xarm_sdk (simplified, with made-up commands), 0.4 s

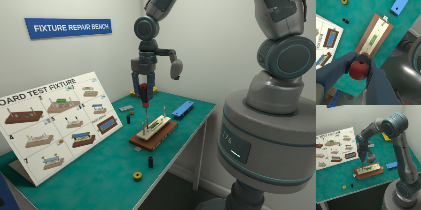R 418 -216 213, 1 0 -100, -79 61 -1, 30. Base. Camera 589 408 483, -29 -85 -43, -95 32 0
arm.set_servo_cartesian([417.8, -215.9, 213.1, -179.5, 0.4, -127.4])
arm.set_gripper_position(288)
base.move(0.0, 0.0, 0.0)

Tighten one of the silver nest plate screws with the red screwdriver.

arm.set_servo_cartesian([418.3, -219.1, 215.1, -179.6, -0.4, -79.3])
arm.set_gripper_position(201)
base.move(-0.1, 0.0, 0.0)
